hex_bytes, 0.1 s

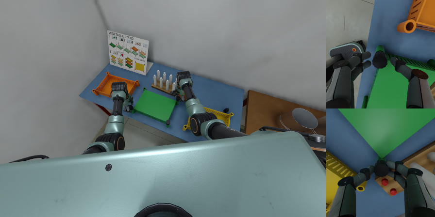R 123 734 461, 0 100 -1, -50 1 86, 24, tips 0 -21 145, 12 20 146, -12 19 146. L -246 734 383, 0 100 0, 18 0 98, 43, tips 0 31 145, 12 -30 146, -12 -30 147. Base. Camera 828, 0 89 45, 100 0 0

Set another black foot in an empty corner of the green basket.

800808801801804A3AED98007E180C80082481780080E807800800800800800800A7A800800800800800800800800800800800800
